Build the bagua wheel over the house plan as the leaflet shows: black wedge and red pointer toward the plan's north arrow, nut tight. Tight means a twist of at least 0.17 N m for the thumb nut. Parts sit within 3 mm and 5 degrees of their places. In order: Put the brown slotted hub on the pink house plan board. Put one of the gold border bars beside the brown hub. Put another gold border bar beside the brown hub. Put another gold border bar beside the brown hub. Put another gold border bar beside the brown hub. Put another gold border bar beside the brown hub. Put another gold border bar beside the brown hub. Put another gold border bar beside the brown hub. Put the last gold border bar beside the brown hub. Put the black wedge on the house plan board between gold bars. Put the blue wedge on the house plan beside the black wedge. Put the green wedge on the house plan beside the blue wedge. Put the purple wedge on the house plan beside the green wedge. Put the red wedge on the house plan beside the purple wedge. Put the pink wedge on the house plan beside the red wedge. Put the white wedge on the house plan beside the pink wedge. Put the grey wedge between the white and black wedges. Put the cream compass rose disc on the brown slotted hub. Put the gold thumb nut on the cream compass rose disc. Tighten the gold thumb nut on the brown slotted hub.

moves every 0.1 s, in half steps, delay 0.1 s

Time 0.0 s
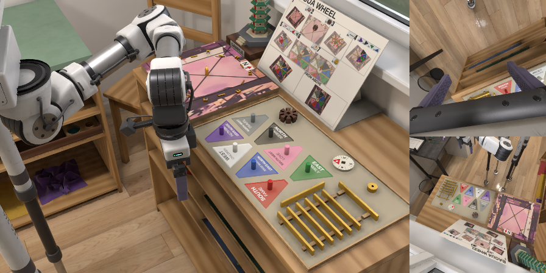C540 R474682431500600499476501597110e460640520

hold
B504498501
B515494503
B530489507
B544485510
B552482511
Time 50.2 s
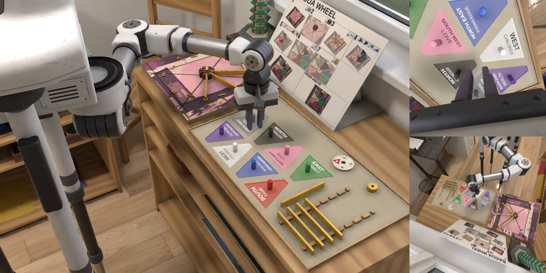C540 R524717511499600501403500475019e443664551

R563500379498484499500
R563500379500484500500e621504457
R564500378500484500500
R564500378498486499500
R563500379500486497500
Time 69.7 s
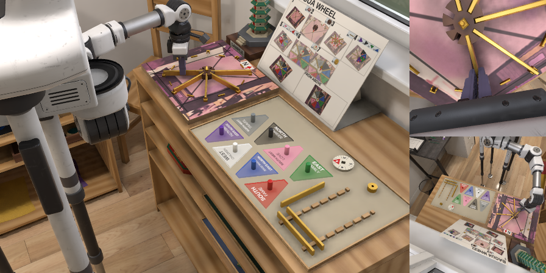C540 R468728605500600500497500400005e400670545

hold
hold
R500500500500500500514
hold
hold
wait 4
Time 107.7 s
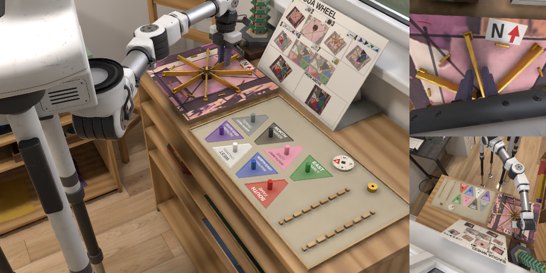C540 R504728618495600495569500428019e452667549

R511452473
R520462445
R532474413501500498500e431506507
R538486393
R541496382501500498500
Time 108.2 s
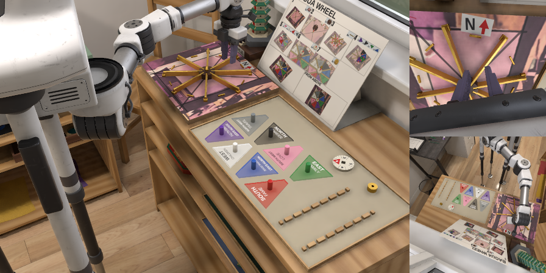C540 R509718604496600496569500428028e442664551

R542500383501498498500
R543502382501498498500
R542500381500500497500
R542500381500500497500
R543500382500498497500e511516499
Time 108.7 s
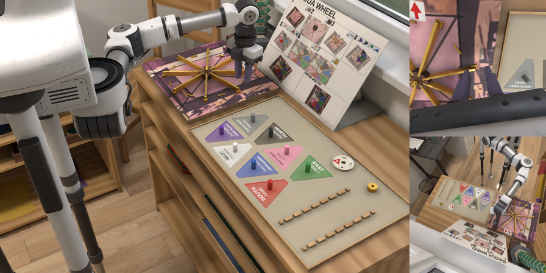C540 R519718573497600498569501428028e433667551

R545500380501498498500e524516498
R543500382502500497500
R543500382
R542502383500500497500
R540508389
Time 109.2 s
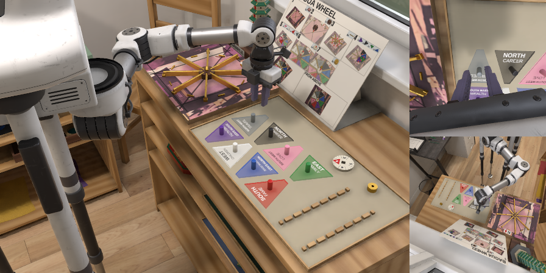C540 R531718538499600500570500428028e442670551

R535516403501500498500
R524526433
R514530463
R504522485
hold
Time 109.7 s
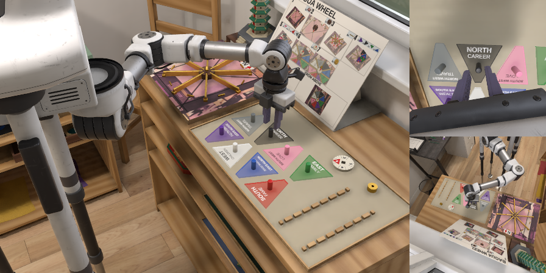C540 R536723523500600501570501429028e450672549

hold
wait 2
R500510500
R499520502
R499528502
R500528500
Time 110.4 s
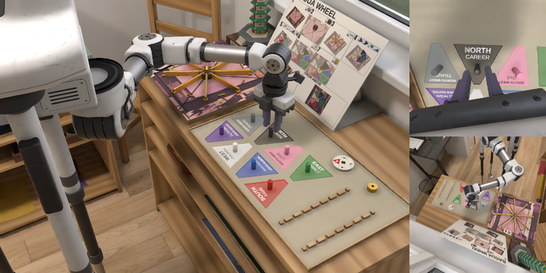C540 R536726522500600500570500428028e449674549

R498522499e497518498
R498516499
R500508500
hold
hold
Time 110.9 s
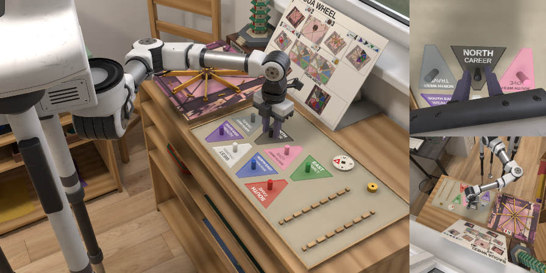C540 R536731523500600500570500429028e449677548

R500500500498500499472
hold
hold
hold
hold
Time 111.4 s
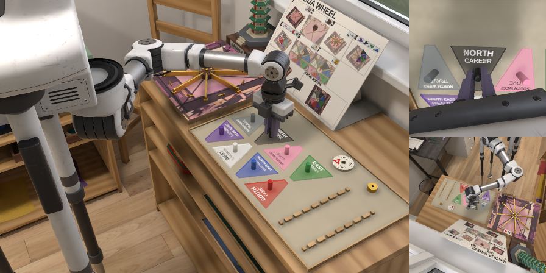C540 R536731523500600500570499428013e449678548

hold
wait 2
R500474500
R499446504
R493428525
R484428551
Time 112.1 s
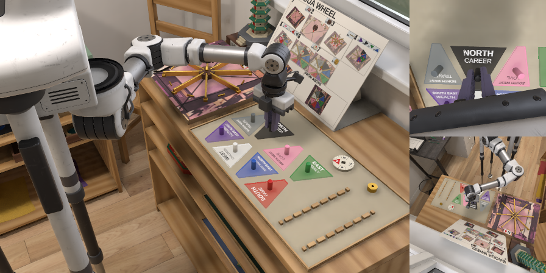C540 R536724523501600500570499428013e449675549

R474446586499502502500
R466470613499506502500
R460490626500506500500e451494505
R459498628502506501500e458500503
R459500628502508501500
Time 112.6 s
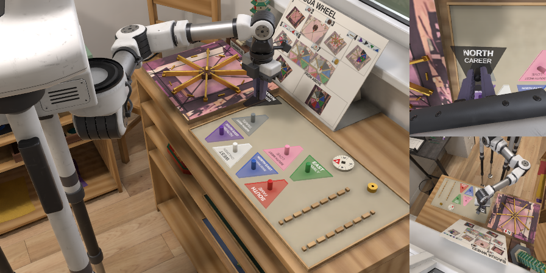C540 R528714550500600499567499426013e439668551

R461500629502508501500
R461502629501508498500
R460502626501508498500
R460500626500508500500
R462500627502506501500
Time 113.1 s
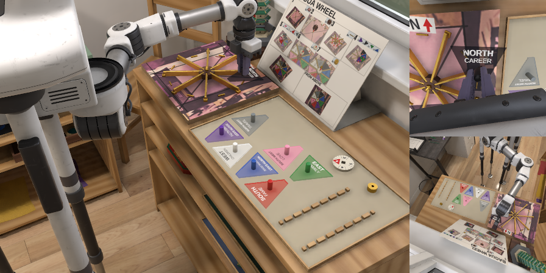C540 R518714584500600499562499421013e434666551

R464506621502506501500
R468514610
R477524578503502500500
R487532546503502500500
R495524519
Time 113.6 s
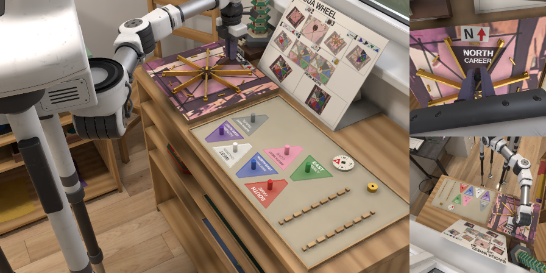C540 R510717611500600499559499419013e442664551

hold
hold
hold
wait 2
R501504498
R501510498
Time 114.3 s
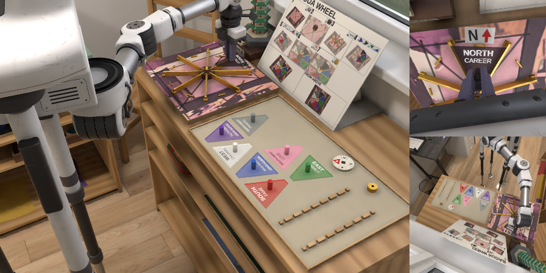C540 R510719612500600500558500419013e443665551

R500516497
R497520498
R497518498
R494516498
R496510499
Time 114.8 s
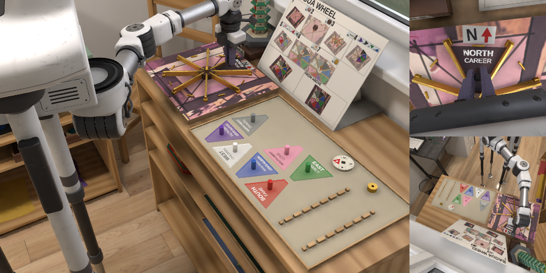C540 R510724611500600500558500419013e442667551

R496508499
R500506500
R500508500
R501508498
hold
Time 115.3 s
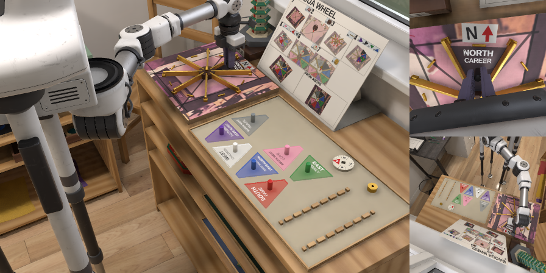C540 R509726611500600500558500419013e441668551

R500502500
hold
hold
R500500500500500500514
R500500500500500500511
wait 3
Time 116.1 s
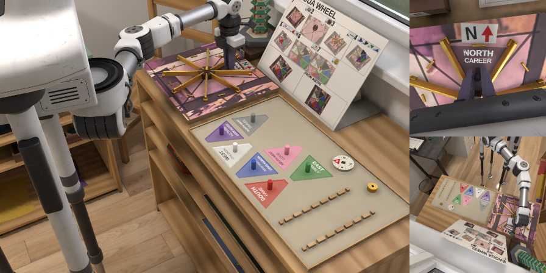C540 R509726611500600500558500419021e441669551

hold
hold
hold
R500478500
R501456496500500500505
R504454472
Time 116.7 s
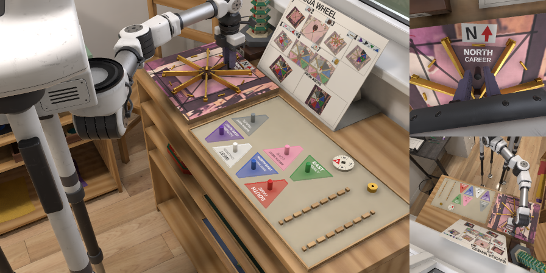C540 R509723611500600500558500419024e441668551

R506470444500498500500e462500503
R510484409
R514492384500496500500
R515498370500496500500
R516500365498494499500
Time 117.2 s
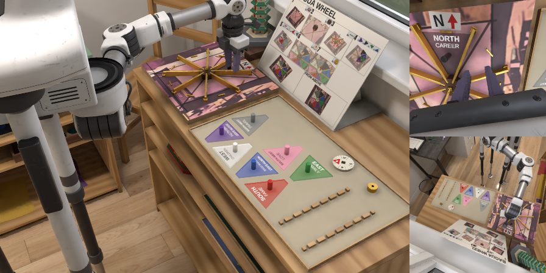C540 R511718590500600501560501420029e431667551

R514500364498494499500
R514500364497494500500
R515500363497494500500
R517500364499494502500e506516499
R517500364500494500500
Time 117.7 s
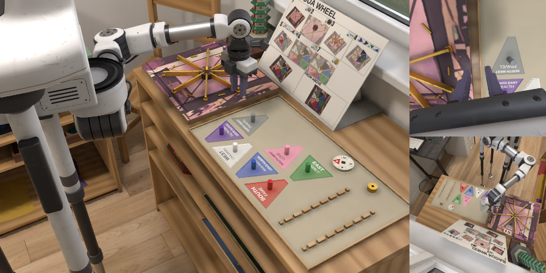C540 R514718554500600501564500423029e424670551

R517500364498494499500e525480504
R514500364497494500500e534468506
R514498364497494500500e552486502
R517500364
R518502365500496500500
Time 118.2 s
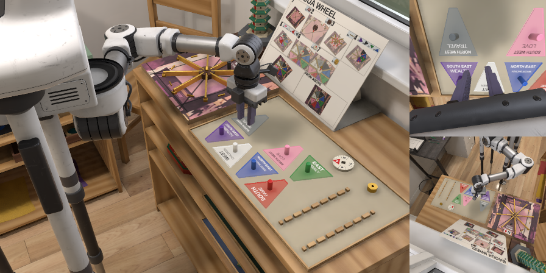C540 R517717519500600500568500427029e431668551

R516508371500496500500
R514514384498496499500
R508526418
R504532452
R502524481
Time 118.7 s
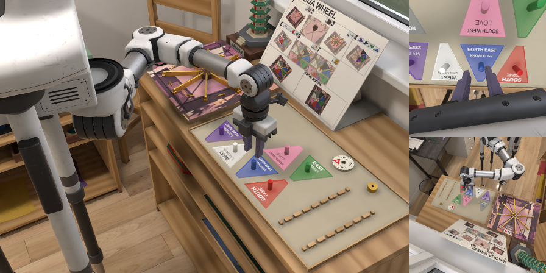C540 R520723490500600500570500429029e452670549

hold
hold
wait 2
R500510500
R502520501
R502528501
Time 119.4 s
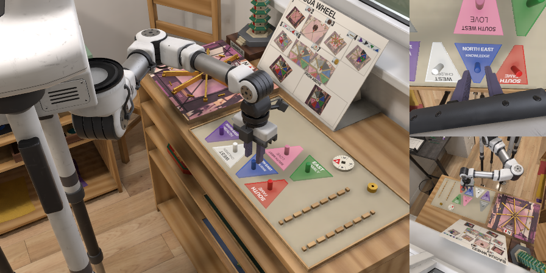C540 R520724489500600500570500429029e452671549

R502528501e500520497
R500522500
R500516500
R500508500
hold
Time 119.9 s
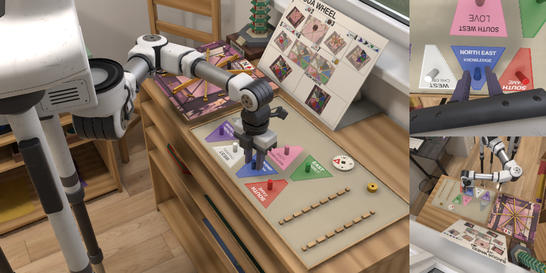C540 R521731489500600500570500429029e451675548

hold
R500500500500500500471
hold
hold
hold
hold
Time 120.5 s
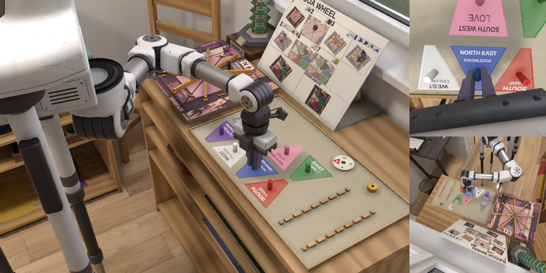C540 R521731489500600500570500429013e451675548

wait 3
R499474502
R499446504
R496428525500504500500
R494426551500508503500
R491444587499516502500
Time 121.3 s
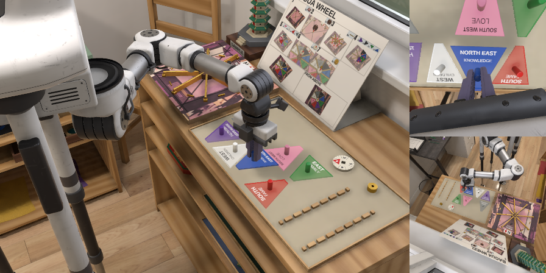C540 R520720493500600500569500427013e448667550

R486470616500524500500e425494508
R484490629500530500500
R482498631500534500500
R484500632502538501500
R484500632502540501500
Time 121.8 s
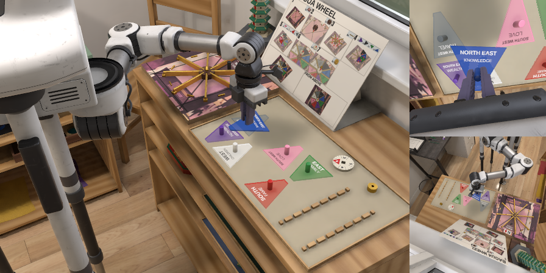C540 R517714520500600499551499414013e432667551

R484502632500542500500
R484502632500542500500
R484500632501540498500e481500498
R484500632501540498500e493498499
R484502632500538500500e504494501
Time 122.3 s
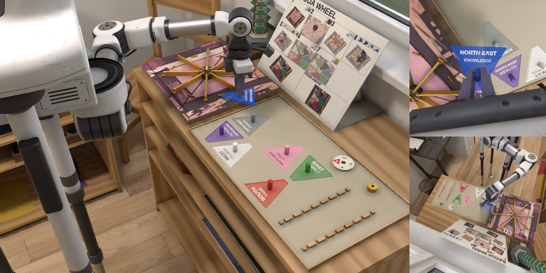C540 R514714555500600499517499401013e423665551

R485502630502536501500e514494501
R486506626503530500500
R489512613501524498500
R493524581500516500500
R497530546502508501500
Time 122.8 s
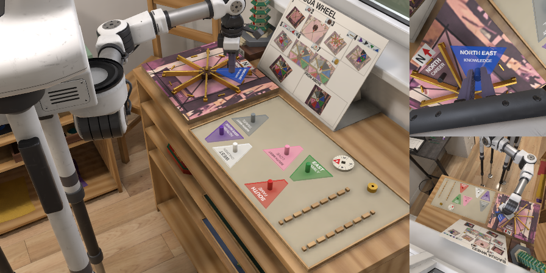C540 R510715589500600499488499401013e428664551

R500524520
hold
hold
hold
hold
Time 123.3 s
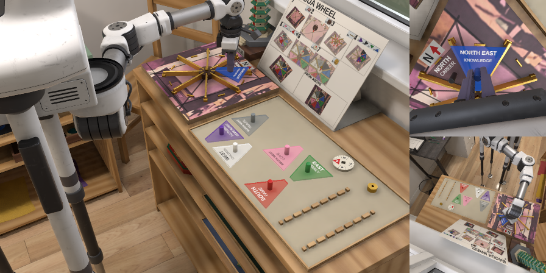C540 R510719595500600500484500401013e430666551

hold
R501498498
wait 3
R500506497500500497500
R498512496
R497518498
R497520500500502500500
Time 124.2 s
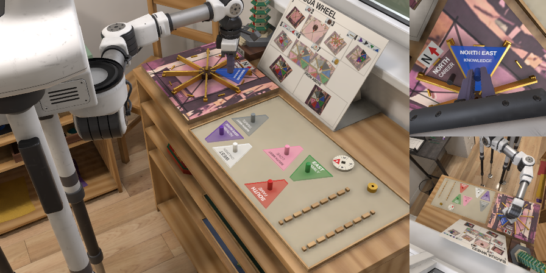C540 R509721595501600500484500401013e429667551

R496518502
R495514504
R495510504
R496508502
R497508500
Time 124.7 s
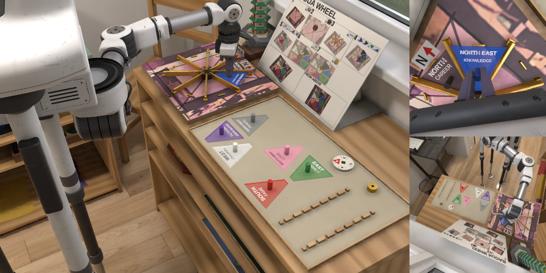C540 R509725595501600500484500401013e429668551

R500510500
R500508500
hold
hold
R500500500
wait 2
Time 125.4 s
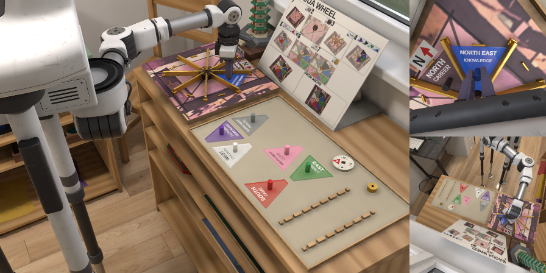C540 R508726595501600500484500401013e428669551

R500500500500500500515
R500500500500500500511
hold
hold
hold
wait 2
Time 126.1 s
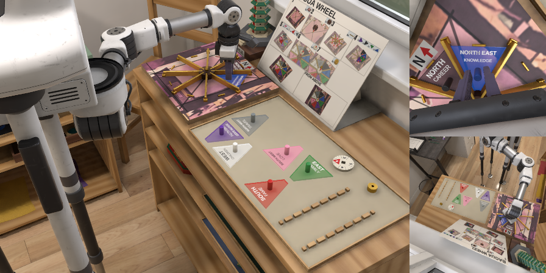C540 R508727595501600500484500401024e428669551

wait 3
R500478500
R501456496500500500505
R511454476500498500500
R524468450500496500500
R540484419500494500500
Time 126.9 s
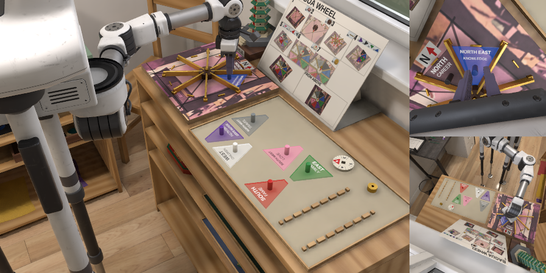C540 R510719592501600500484500401024e428666551

R548492396500490500500
R553496382500488500500
R555498380500486500500e527508501
R557500380500486500500e536512500
R557500380500486500500e544510499
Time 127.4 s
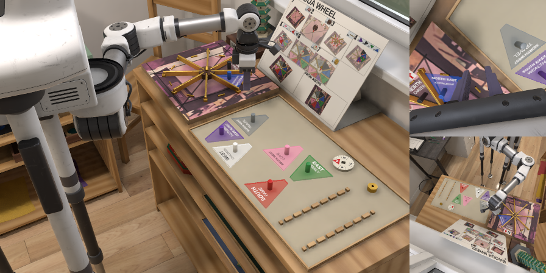C540 R522717563501600500495501400029e431666551

R556500379500484500500
R556500379499484502500
R556500379499484502500
R556500379498484499500
R556500379498484499500
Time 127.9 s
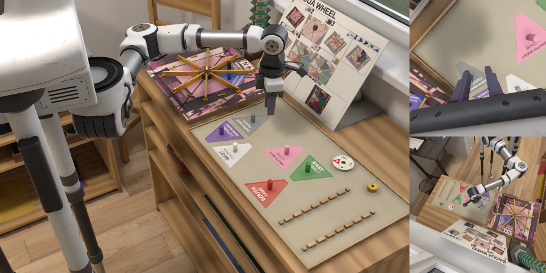C540 R537718531500600500509501400029e446667550

R556500379500486500500
R556500379500488500500e590506471
R555500380500488500500
R553506386500488500500
R547516397500490500500
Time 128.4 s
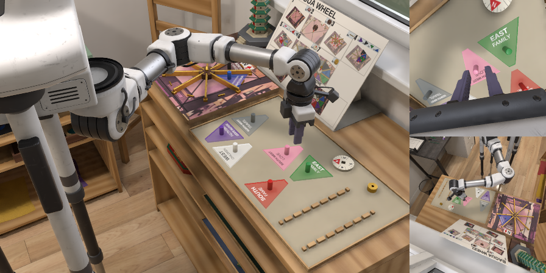C540 R552718495500600500522501402029e474667541

R534528427
R518534461
R507524485
hold
hold
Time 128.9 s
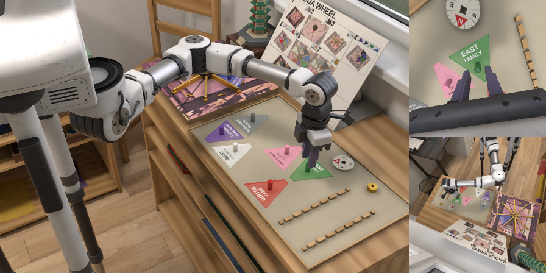C540 R557724485500600500525500403029e482670536

hold
hold
hold
R499502502
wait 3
R502508501
R503518500
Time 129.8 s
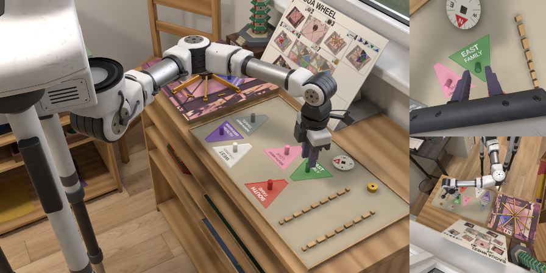C540 R557724485500600500524500403029e482670536

R501524498
R500526500
R500522500
R500516500
hold
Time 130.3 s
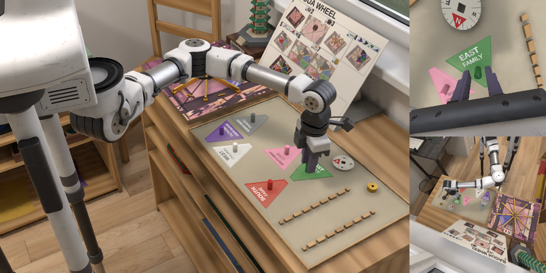C540 R557730485500600500524500403029e482673536

hold
R500500500498500499471
hold
hold
hold
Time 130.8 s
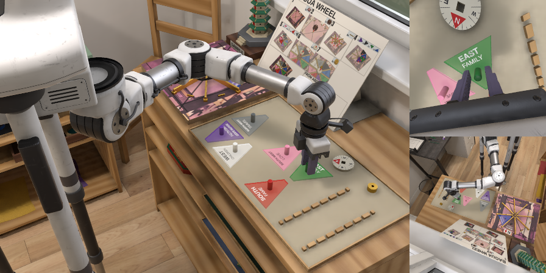C540 R557731485500600499524499403023e481673536

hold
hold
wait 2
R500474500
R499448504
R488430519500504500500e490472510
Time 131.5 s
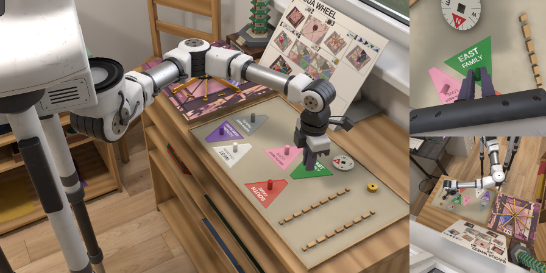C540 R557727485500600499524499403013e481672536

R475428539500512500500
R457444568500526500500
R442466594500538500500
R434486605499548502500
R432496607500554503500
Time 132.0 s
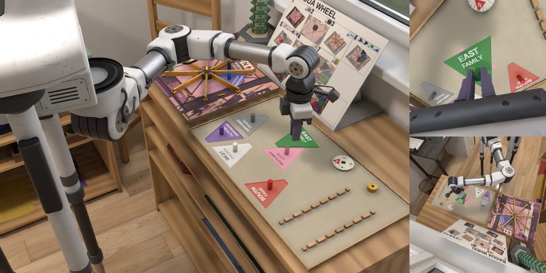C540 R547713501501600500503500400013e469666543

R432500607502560501500e402506528
R431500609500562500500
R431500609500564500500
R431500609499568502500
R431502609499568502500
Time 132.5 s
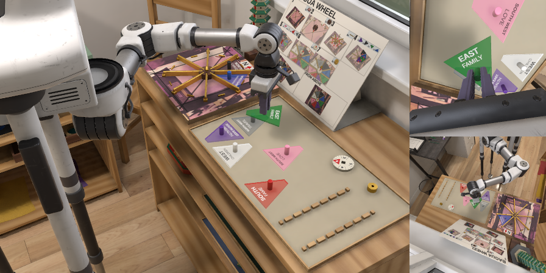C540 R529713530501600500449500414013e443666551

R431502609500568500500
R431500609502566501500
R431500609502562501500e438500495
R432500607500558500500e442504493
R432502607500556500500e451504492
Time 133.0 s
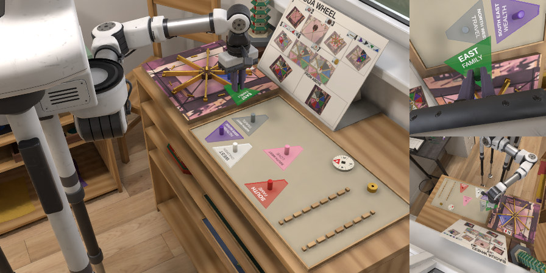C540 R512714560500600500410500457013e423665551

R436506602500548500500
R442514592500538500500
R458526564502524501500
R477530536502512501500
R493520515
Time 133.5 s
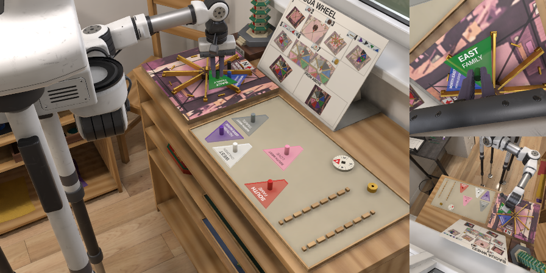C540 R498717582500600500401500489013e413666549

R499508504
hold
hold
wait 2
R498506499
R497512498
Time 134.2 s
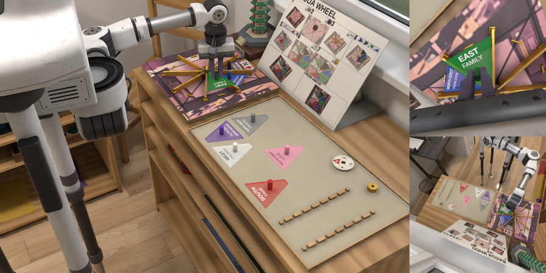C540 R497719583500600500400500490013e413667549

R498518499
R500520500
R499520504
R498516506
R496510505
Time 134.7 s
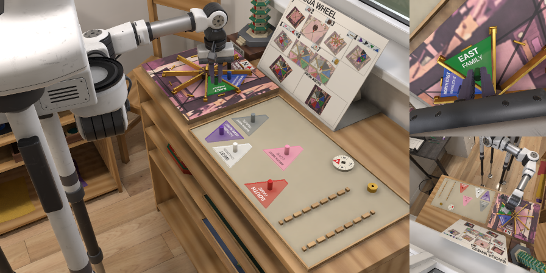C540 R497724584500600500401500490013e413670549

R499506502
R500506500
R500508500
R500508500
hold
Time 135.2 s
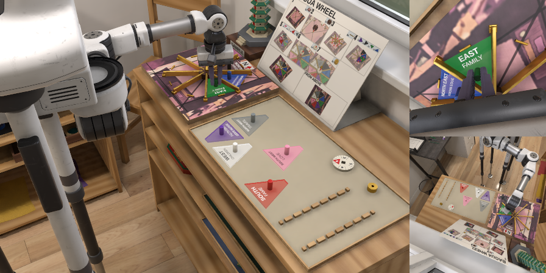C540 R497726584500600500401500490013e413671549

R500502500
hold
hold
R500500500500500500515
R500500500500500500511
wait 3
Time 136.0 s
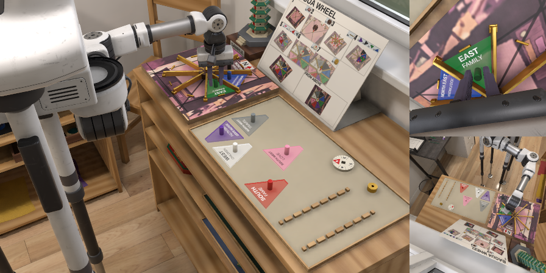C540 R496727584500600500401500490024e413671549

hold
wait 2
R500478500
R500458497
R500456480
R503470457500502500505
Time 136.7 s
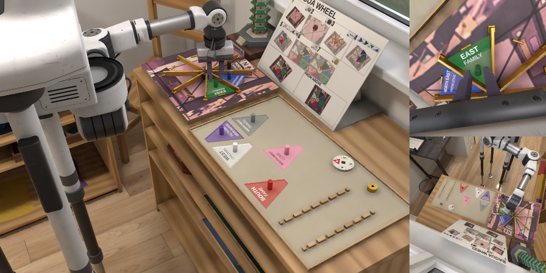C540 R496721583500600500401500490024e413669549

R506482424500504500500
R507490399500506500500e479510494
R507494384500506500500
R509498378500508500500
R508500375500508500500
